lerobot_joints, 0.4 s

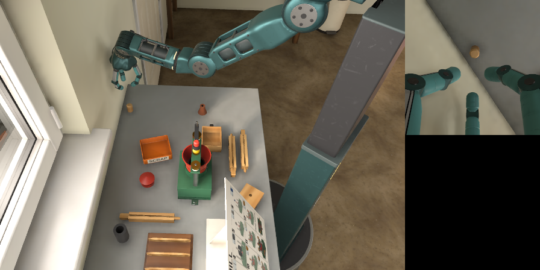R joints -22 41 56 -29 -66 -130, 638 171 158, 6 4 -100, -92 40 -4, 37, tips 0 -27 153, 23 14 152, -23 13 153. Torso joints 745. Base. Camera -189 758 1042, 38 -50 -78, -78 -63 3
{"j1.pos": -21.5, "j2.pos": 41.3, "j3.pos": 56.2, "j4.pos": -28.7, "j5.pos": -66.0, "j6.pos": -129.6, "grip.pos": 25, "thumb_x.pos": 0.0, "thumb_y.pos": -27.1, "thumb_z.pos": 152.7, "index_x.pos": 23.4, "index_y.pos": 13.5, "index_z.pos": 152.4, "middle_x.pos": -23.0, "middle_y.pos": 13.3, "middle_z.pos": 152.7, "t1.pos": 744.5, "forward.pos": 0.0, "left.pos": 0.0, "turn_left.pos": 0.0}

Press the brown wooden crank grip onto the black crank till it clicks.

{"j1.pos": -21.5, "j2.pos": 41.4, "j3.pos": 56.9, "j4.pos": -28.5, "j5.pos": -66.7, "j6.pos": -130.0, "grip.pos": 25, "thumb_x.pos": 0.0, "thumb_y.pos": -27.1, "thumb_z.pos": 152.9, "index_x.pos": 23.6, "index_y.pos": 13.9, "index_z.pos": 152.5, "middle_x.pos": -23.2, "middle_y.pos": 13.7, "middle_z.pos": 152.8, "t1.pos": 698.8, "forward.pos": 0.0, "left.pos": 0.0, "turn_left.pos": 0.0}
